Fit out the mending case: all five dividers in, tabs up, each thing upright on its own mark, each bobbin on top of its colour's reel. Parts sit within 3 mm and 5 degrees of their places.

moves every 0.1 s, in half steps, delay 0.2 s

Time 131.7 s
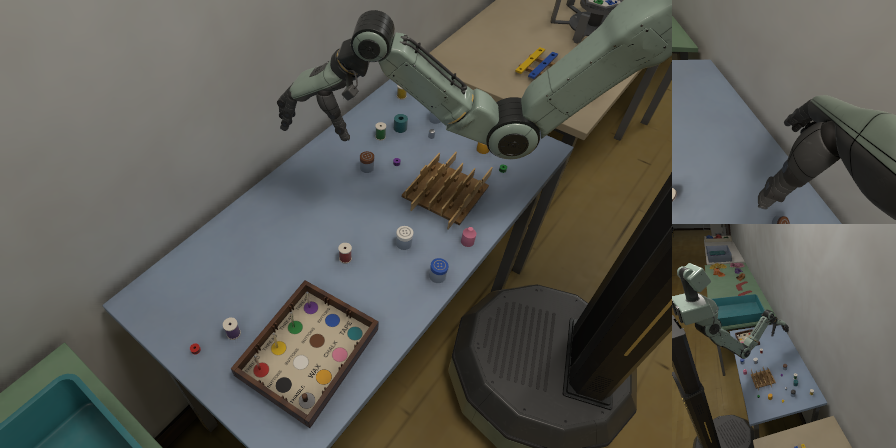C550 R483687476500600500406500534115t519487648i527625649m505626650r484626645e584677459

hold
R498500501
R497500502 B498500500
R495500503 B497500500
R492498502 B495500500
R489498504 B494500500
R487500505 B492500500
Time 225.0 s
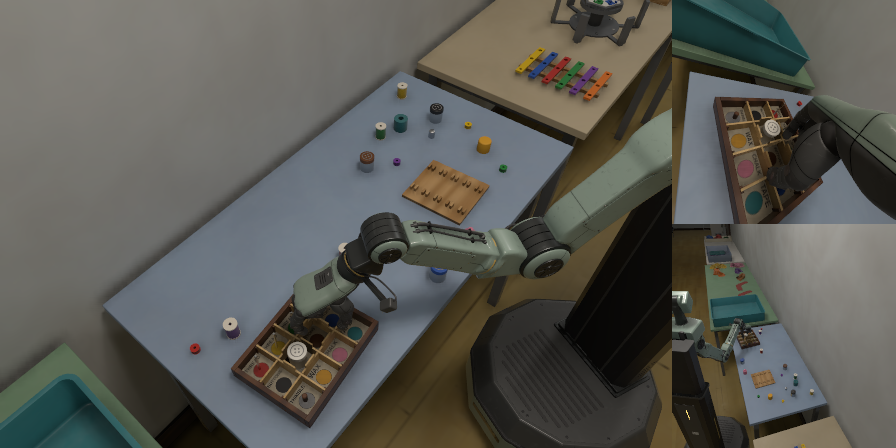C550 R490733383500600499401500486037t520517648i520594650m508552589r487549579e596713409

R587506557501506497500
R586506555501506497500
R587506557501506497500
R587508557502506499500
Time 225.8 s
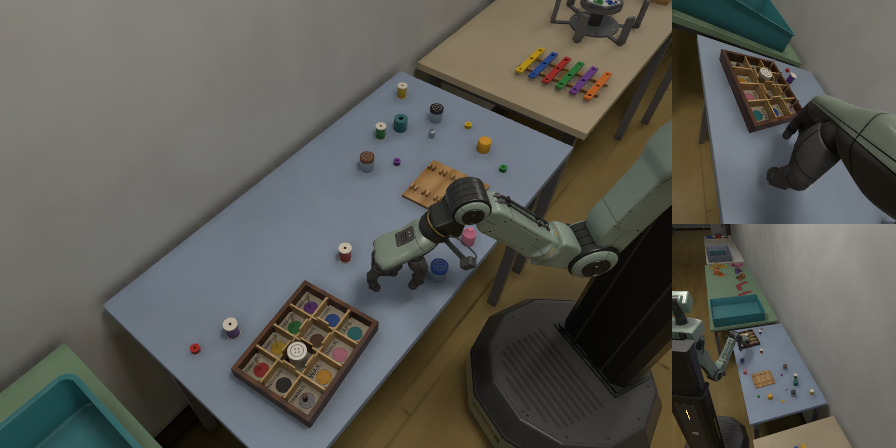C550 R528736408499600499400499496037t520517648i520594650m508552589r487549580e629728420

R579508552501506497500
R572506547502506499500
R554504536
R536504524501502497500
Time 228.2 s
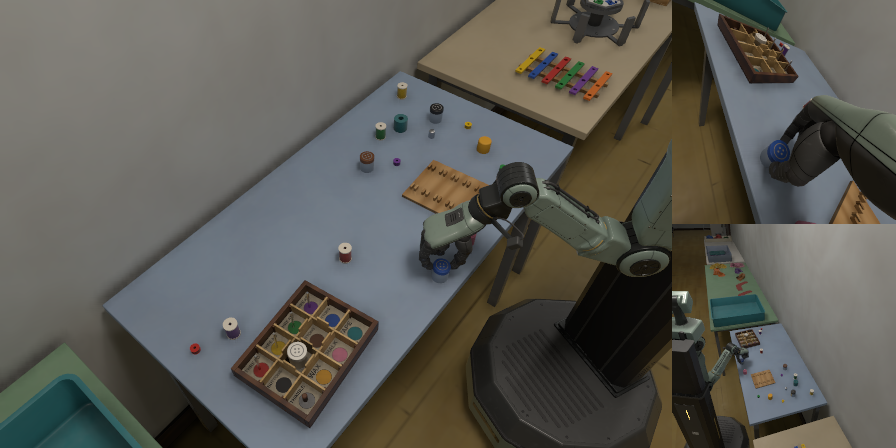C550 R551742423500600500400500502021t520527649i520580650m508552587r487549577e653730421

R436466471m500500496r500500497
R420476462500500500500m500500496r500500497
R411484460m500500496r500500497
R410488461m500500496r500501497
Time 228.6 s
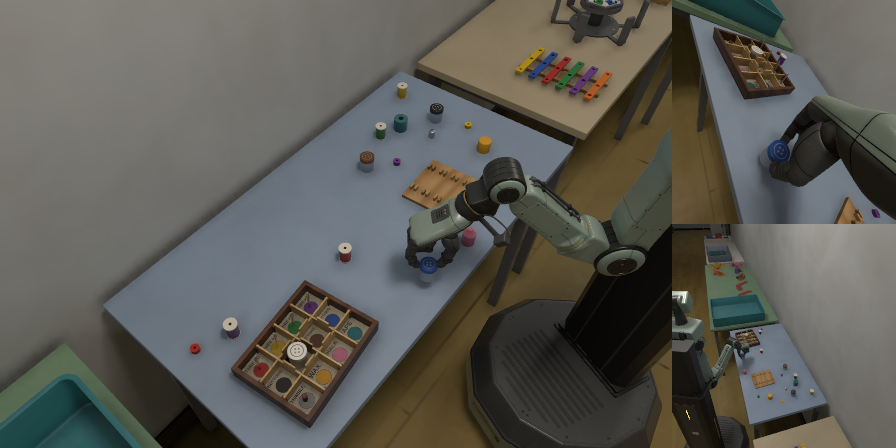C550 R538735418500600500400500502020t520527648i520580650m508552582r487549573e637729421

R410492461
R409494459m500501497r500501497
R409494459
R408492462
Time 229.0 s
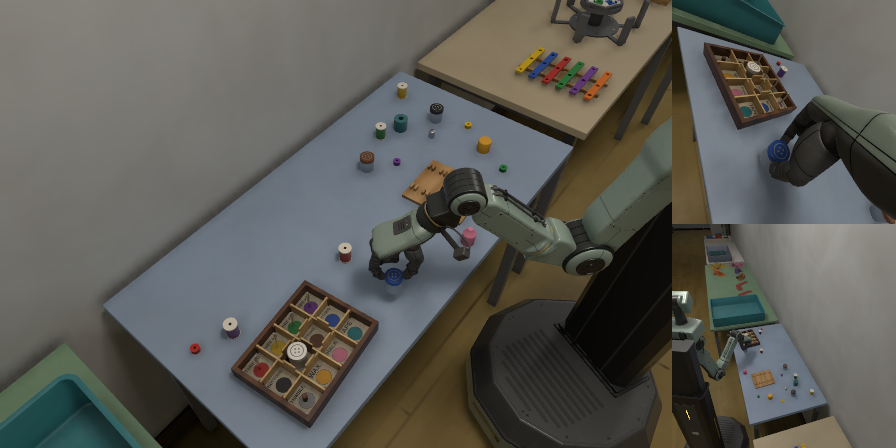C550 R518733409501600500400501502020t520527648i520580650m508553578r487550570e618724419

R411492463m500501499r500501498
R416494464
R424496466
R444496476
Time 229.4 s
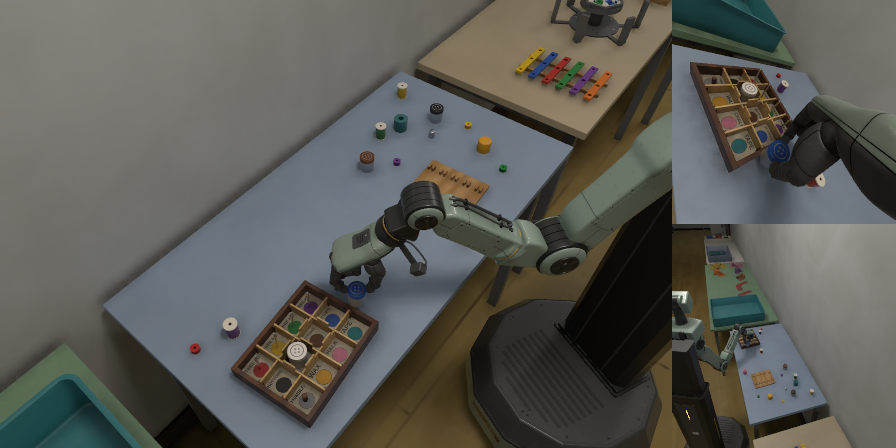C550 R498732400501600500400501502021t520527648i520580650m508554576r487551568e602717414

R464496484
R482498492
hold
hold
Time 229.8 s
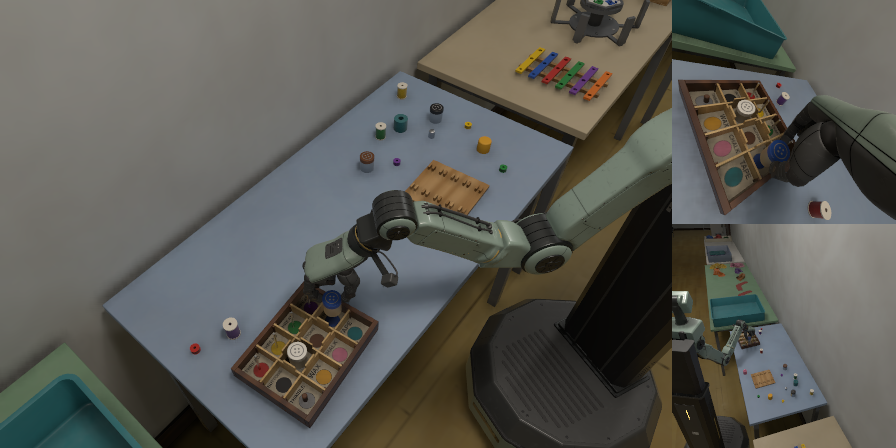C550 R489731396501600500400501502021t520527648i520580650m508554576r487551567e595712412

R496494500
R490490499497500499500
R486496496496500497500
R486504496
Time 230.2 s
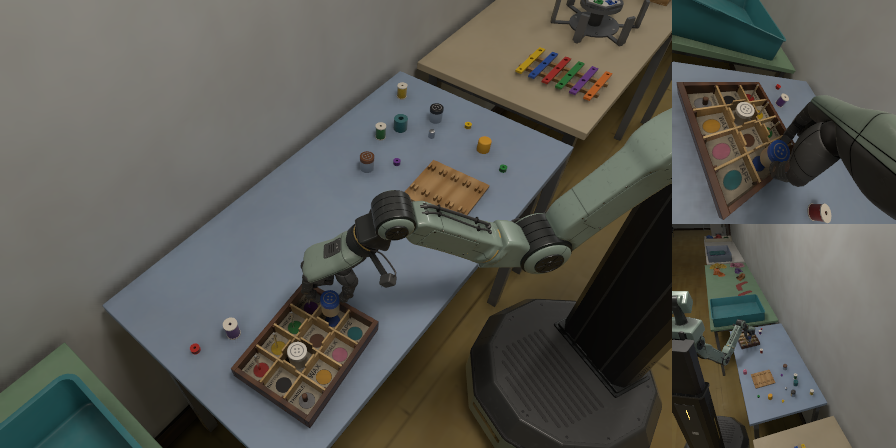C550 R488730396501600499400501502021t520527648i520580650m508554576r487551567e594712412

R492504498499500498500
hold
hold
hold
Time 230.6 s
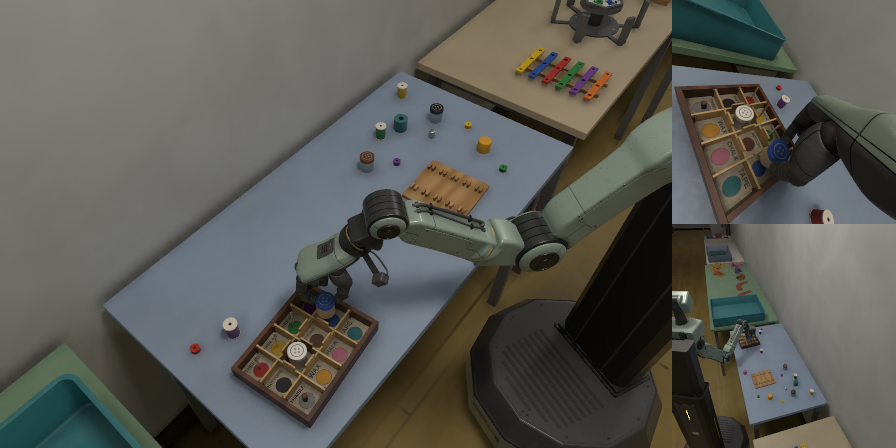C550 R486730395502600498400502502021t520527648i520580650m508554576r487551567e592710412

R506516503
R513532507499500498500
R510542506
R504542503
R500530500
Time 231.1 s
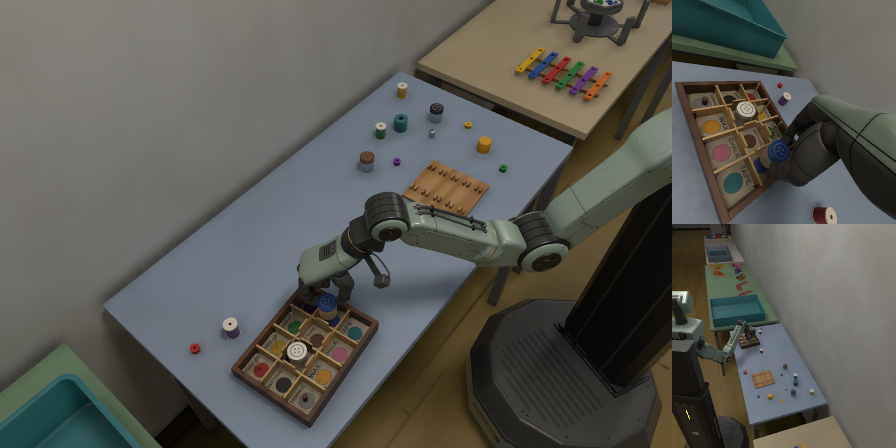C550 R488735396503600498400503502021t520527648i520580650m508554576r487551567e595712413

R500518500
R500508500
R500504500
R500502500
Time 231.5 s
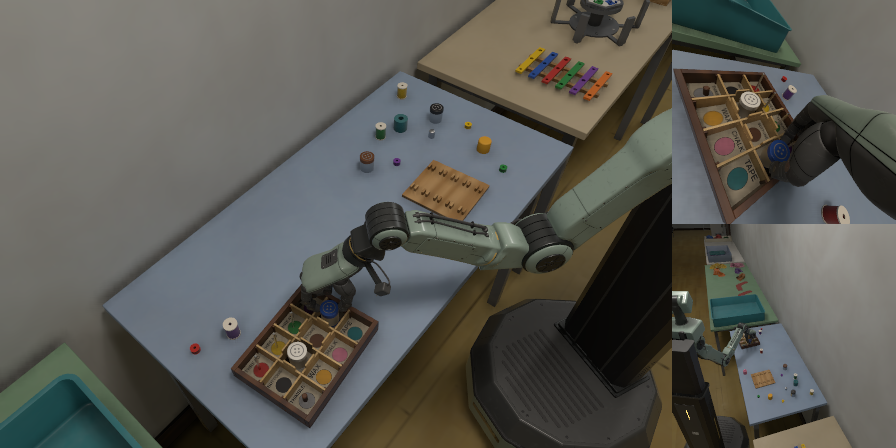C550 R488741396503600498400503502021t520527648i520580650m508554576r487551567e596713413

hold
hold
Rt501505499i501495499
Rt500499500i500499500
Ri500501500
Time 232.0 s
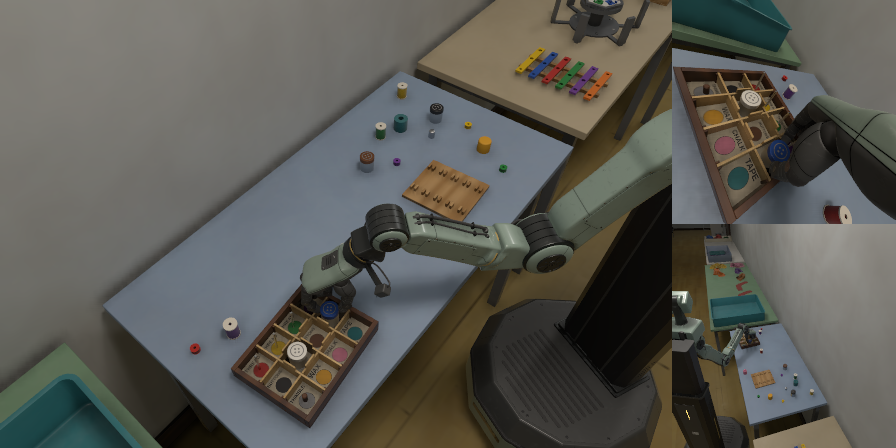C550 R488741396503600498400503502021t520527648i520580650m508554576r487551567e597713413

hold
Rt500499500i500501500
R500498500i500501500
R500490500t500495500i499506500m500500501r500500501
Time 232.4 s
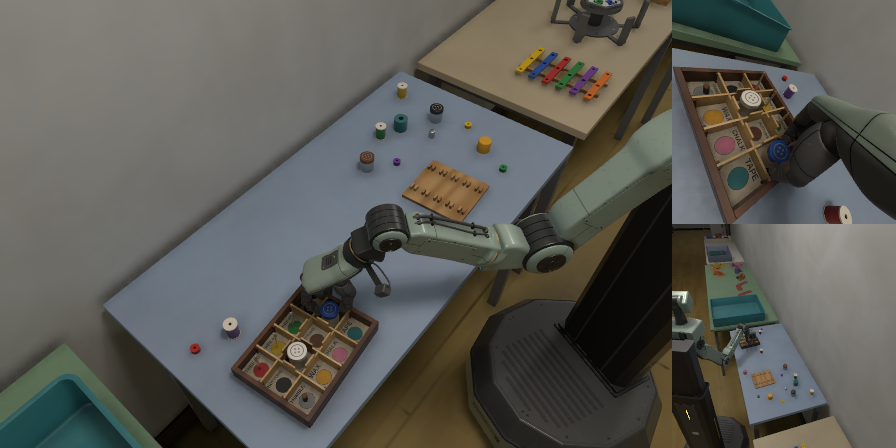C550 R488741396503600498400503502024t520525649i520581650m508554576r487551567e597713413

R501478502t500492500i499511500m500499506r500498506
R502464503t500492500i500511500m500498509r500497508
R503458514t500496500m500498509r500497508
R509464545500498500500i500503500m499500507r500500506
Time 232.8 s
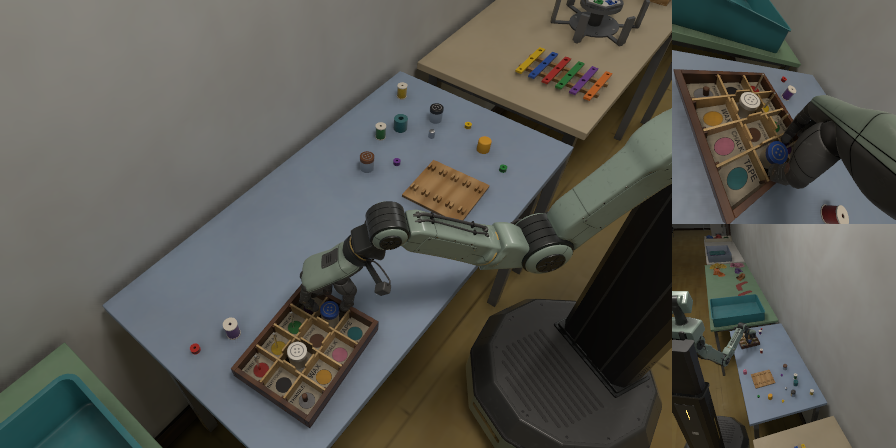C550 R488737396503600498400503502035t519518649i519591650m508553581r487549572e595713413

R517478575500496500500t500501500r500501504
R522492593500494500500m500501503r500501503
R524502601500494500500
R523504604500494500500m500500501
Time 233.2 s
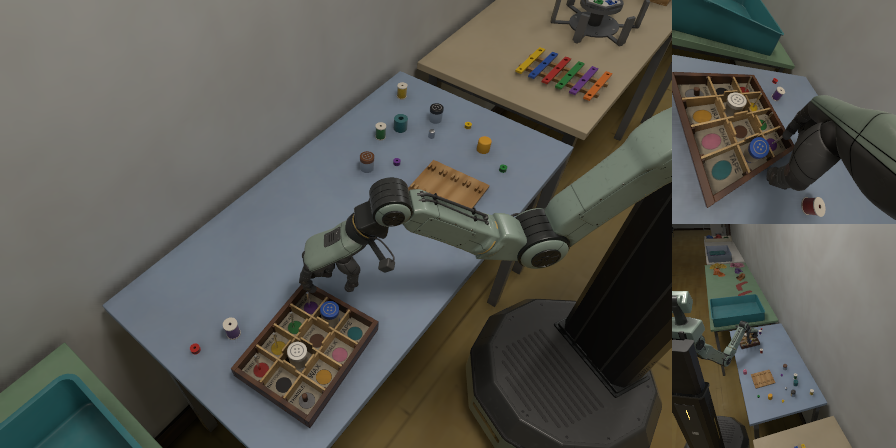C550 R491732411502600498400502499037t519517649i519594650m508553588r487549579e596714420

R523506604500496500500
R523508604502496499500
R523506604503494501500
R524504606501494502500
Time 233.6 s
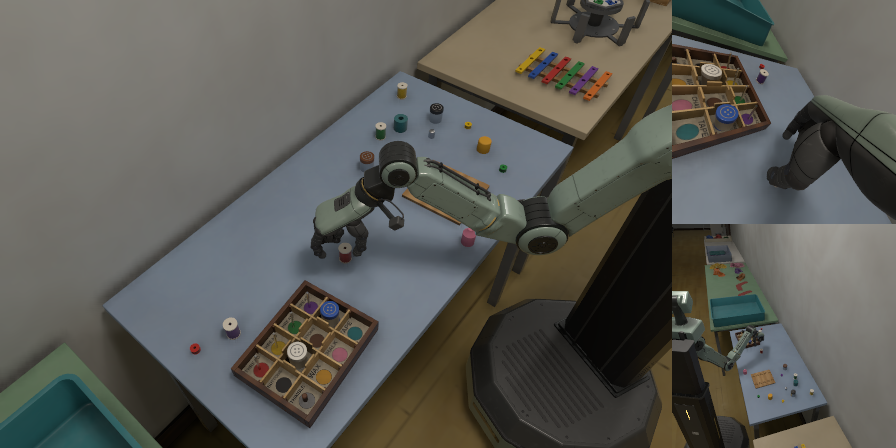C550 R496733434502600498400502495037t519518649i519594650m508553589r487549580e600716430

R523506604500494500500
R523506604
R523506604502496499500
R523506604503494501500
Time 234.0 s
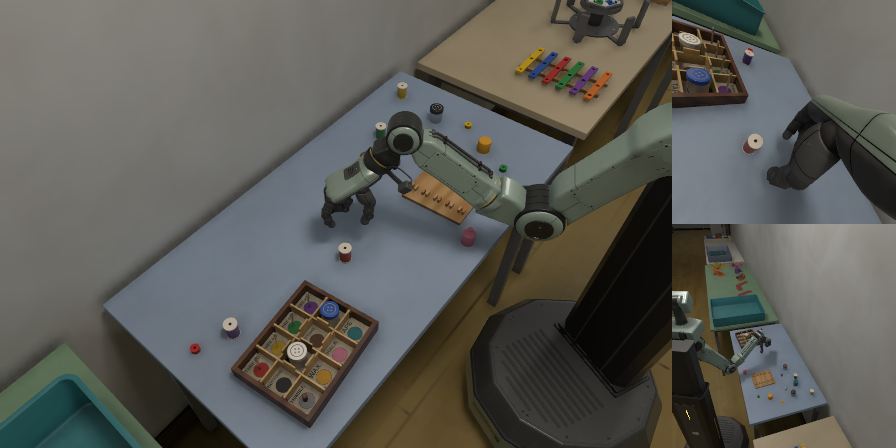C550 R501734454501600499400501491037t519518649i519594650m508553589r487549580e602716440

R523506604501494502500
R523506604501496502500
R523504604500496500500
R523504604500494500500
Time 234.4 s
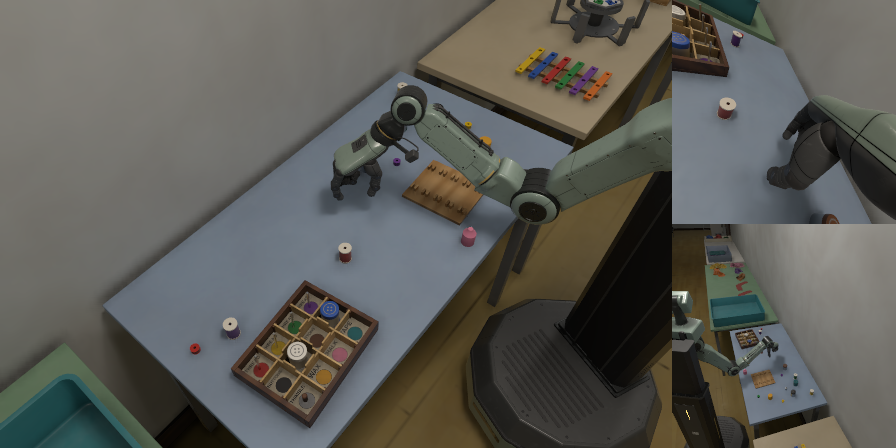C550 R506736480500600499401500486037t519518649i519594650m508553589r487549580e603713450

R523506604503494501500
R521506596503496501500
R520504585501496502500
R516502566
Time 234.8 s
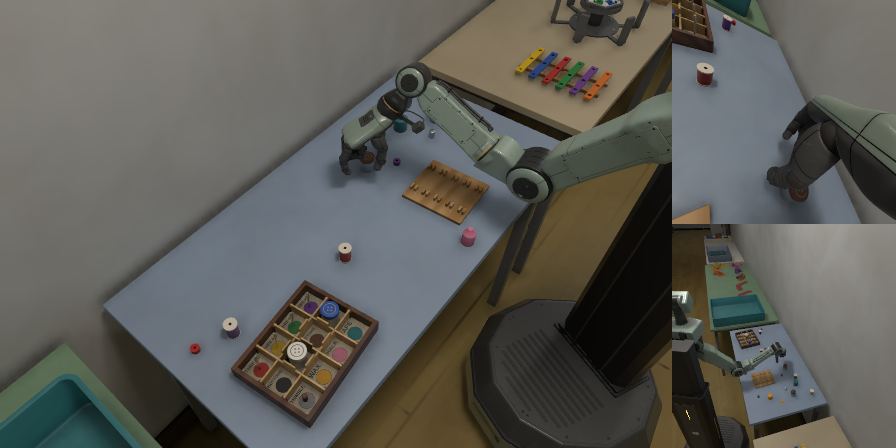C550 R511737503500600500402500482037t519518649i519594650m508553589r487549580e603708462

R511502544502498499500
R505500522
hold
hold
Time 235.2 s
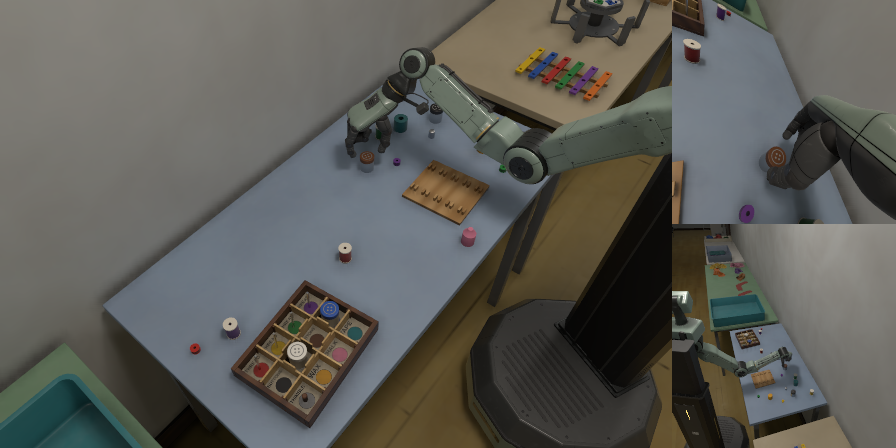C550 R514737514500600500402500480037t519518649i519594650m508553589r487549580e603704468

hold
hold
hold
hold
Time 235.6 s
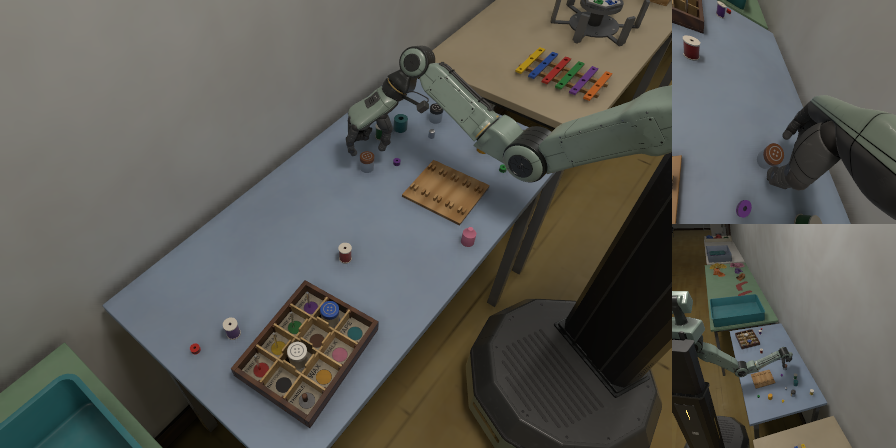C550 R514737514500600500402500480037t519518649i519594650m508553589r487549580e603704468

R499500498
hold
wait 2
R500514500t500503500i500496500
R499526498t500505500i500495500
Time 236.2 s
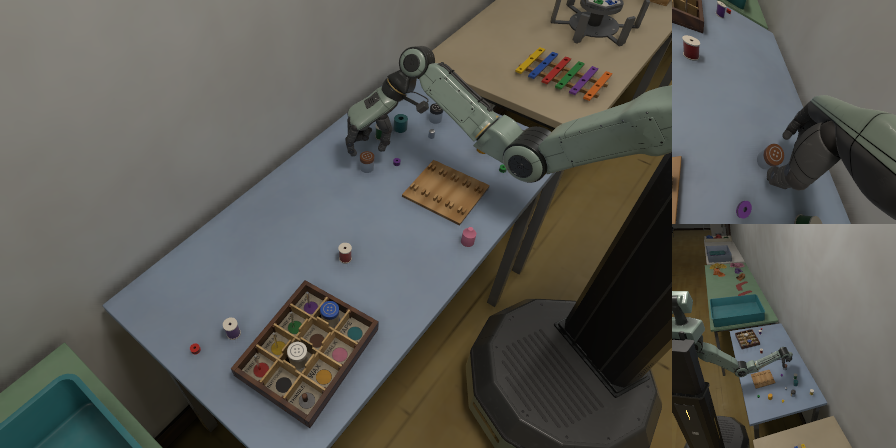C550 R514738514500600500402500480037t519518649i519594650m508553589r487549580e603704468

R499524498i500495500
R500516500t500504500i500494500
R502508499t500504500i500495500
Ri500494500
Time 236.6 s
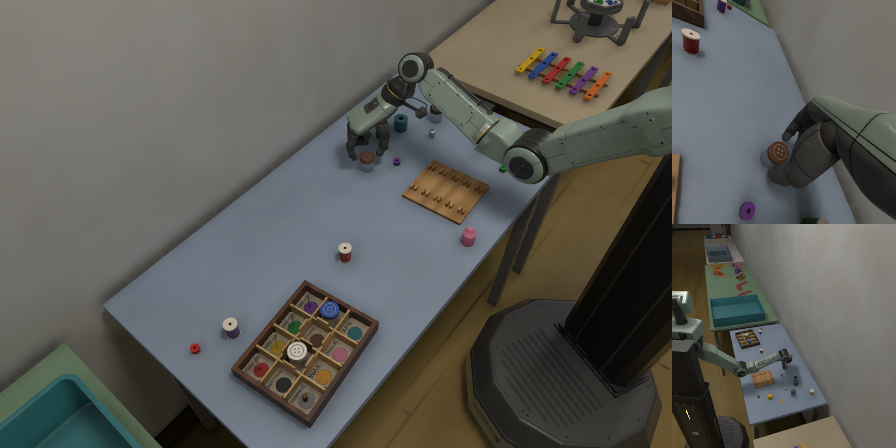C550 R513742513500600500402500480028t519523649i520588650m508553589r487549580e603705467

R500500500t500504500i500494500
Rt500504500i500494500
Rt500504500i501494500
Rt500500499i500498500
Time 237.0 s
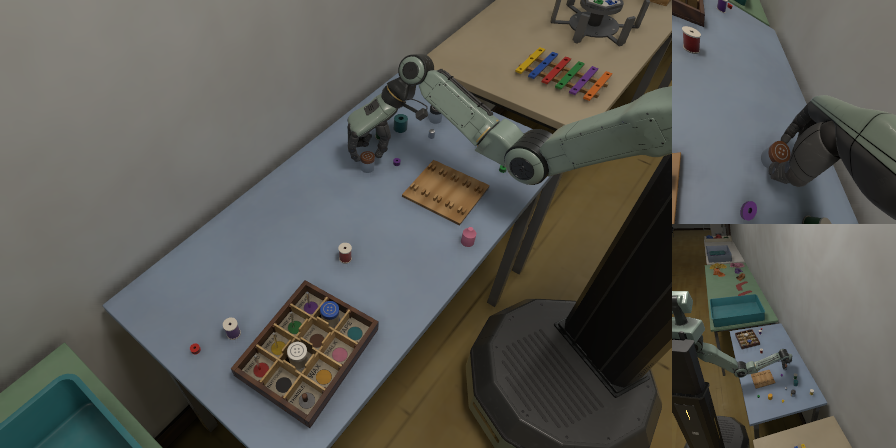C550 R514743513500600500402500480022t520527649i520582650m508553589r487549580e603705467

R499496498t500504499i501495498m500500499r500500499
R497480490t500508499i501491498m500500496r500500496
R495464478t501511498i501490497
R488460449i501491498m500500496r500500496
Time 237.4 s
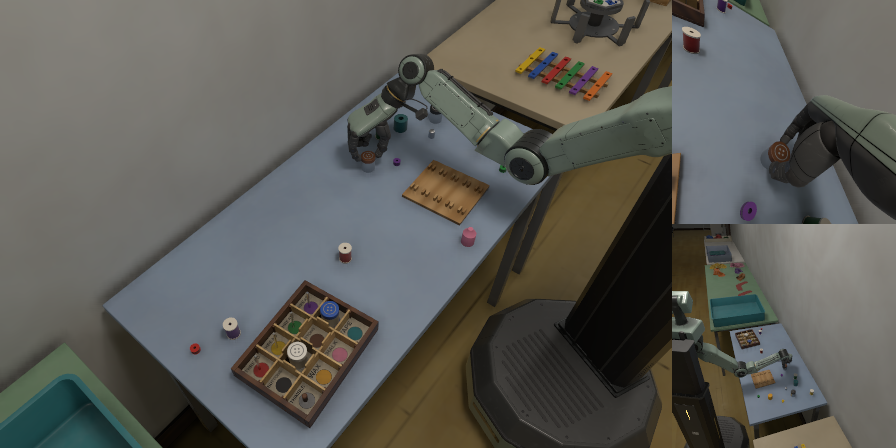C550 R513741513500600500402500480021t519527648i520580650m508553588r487549578e603705467

R479466420t501511498i501490498m500500496r500500497
R474476403m500500496r500500497
R474486395m500500496r500500497
R473490394m500500496r500501497
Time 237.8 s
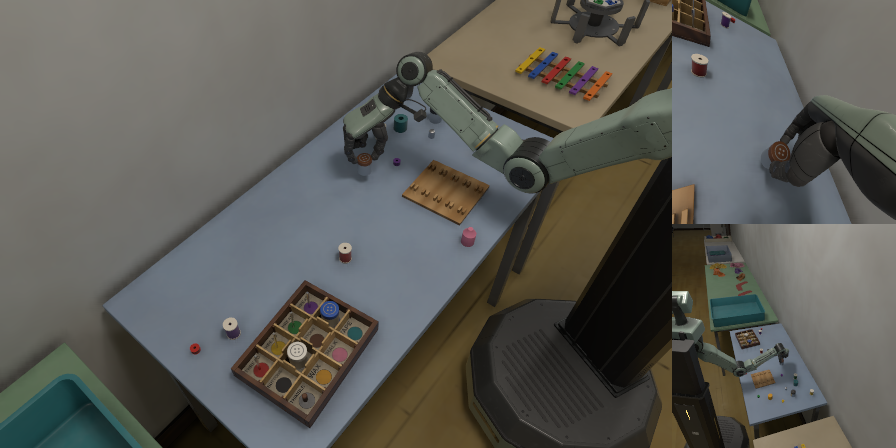C550 R509733494500600501402500480020t519528648i520580650m508553582r487549573e602708460

R474492395
R471492395498502501500m500500497r500501497
R473494394
R472492396m500501497r500501498
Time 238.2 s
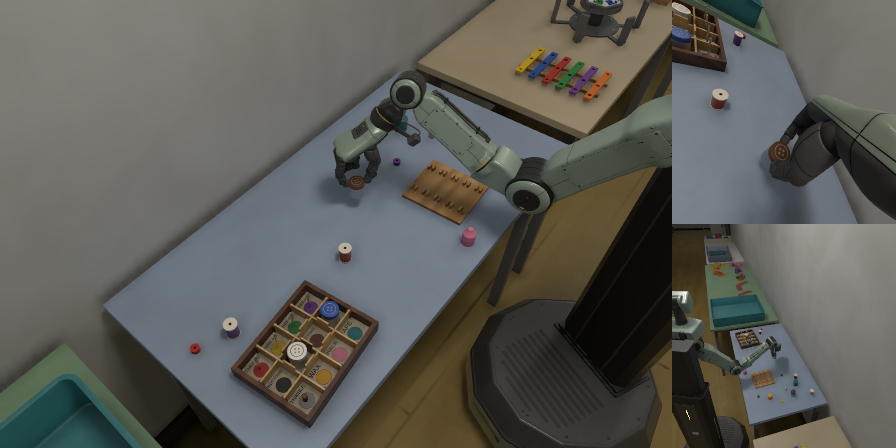C550 R503731471500600500402500481020t519528648i520580650m508553578r487550570e601712448

R473492394
R473492394r500502499
R474492395
R472492396
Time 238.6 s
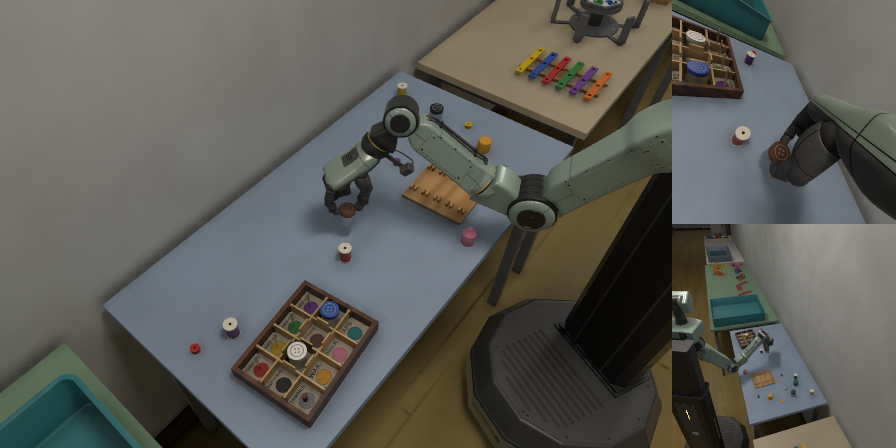C550 R497730447500600500402500482021t519528648i520580650m508554575r487552568e599714438

R471492395
R473492394
R473492394
R474492395500502500500
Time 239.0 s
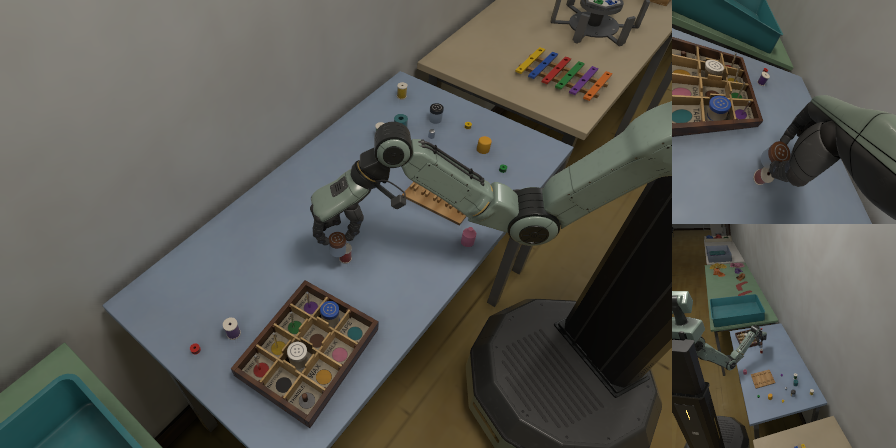C550 R491728424500600500402500481021t519528648i520580650m508554575r487552568e595713428

R474492395
R471492395
R472494396
R475498402
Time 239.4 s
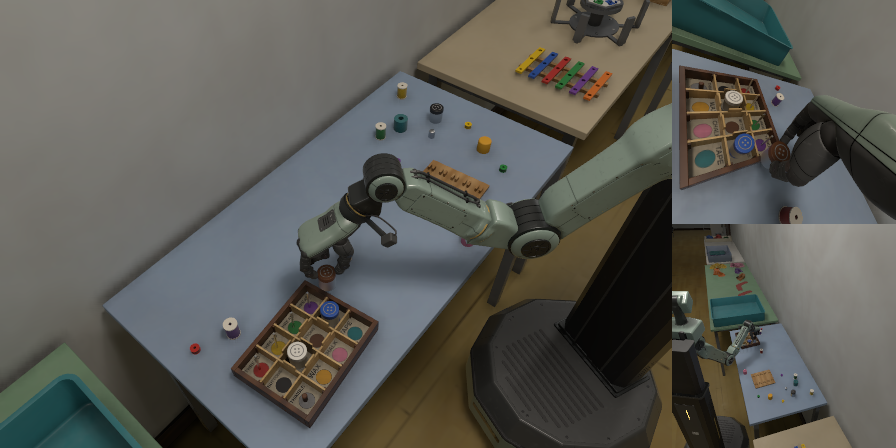C550 R486727403500600500402500482021t519528648i520580650m508554575r487552568e590709418

R479506413
R485516440
R491522466
R498514488
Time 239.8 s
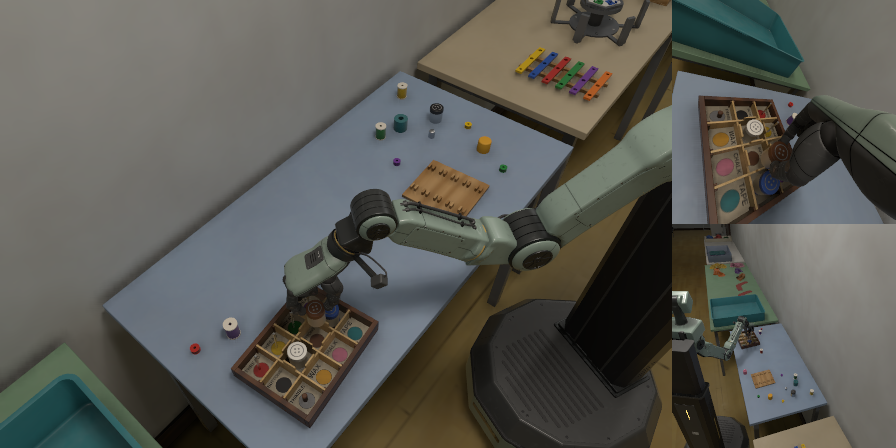C550 R481728385500600501402501482021t519528648i520580650m508554575r487552568e587706409

R499504498
hold
hold
hold
